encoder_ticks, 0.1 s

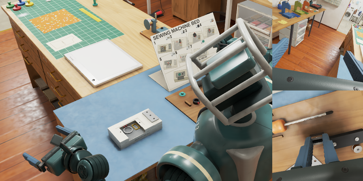R joints 58 79 -61 70 -97 82 6, 422 -612 53, 5 -5 -100, -28 -96 4, 20. L joints -4 63 55 138 -117 74 31, 399 415 404, 98 5 -17, 6 -100 7, 110. Torso joints 407. Base. Camera -286 704 1082, 57 -56 -60, -74 -67 -8
2703,2942,1354,2844,940,2982,2121,20,2000,2767,2675,3620,712,2885,2406,110,407,0,0,2048

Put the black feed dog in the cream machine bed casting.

2681,3031,1353,3054,870,2891,2231,0,2000,2767,2675,3619,712,2884,2405,110,407,0,0,2048
